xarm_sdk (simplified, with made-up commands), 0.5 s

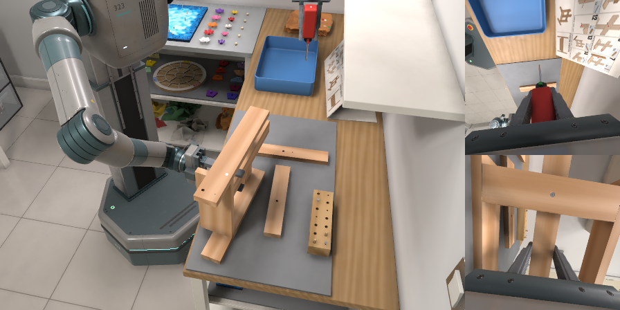R 661 -97 949, 94 33 0, 0 0 100, 50. L 489 448 1118, 31 -38 -87, 81 58 4, 42. Base. Camera 1176 -662 1818, -49 51 -71, 73 68 -1
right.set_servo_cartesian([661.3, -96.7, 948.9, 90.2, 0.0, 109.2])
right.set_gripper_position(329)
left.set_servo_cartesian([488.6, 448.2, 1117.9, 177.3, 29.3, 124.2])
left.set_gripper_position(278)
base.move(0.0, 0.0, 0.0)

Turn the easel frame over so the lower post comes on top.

right.set_servo_cartesian([661.0, -96.9, 950.9, 90.0, 0.0, 109.2])
right.set_gripper_position(263)
left.set_servo_cartesian([440.0, 580.3, 1088.5, 175.9, 29.4, 134.7])
left.set_gripper_position(210)
base.move(0.0, 0.1, 0.0)
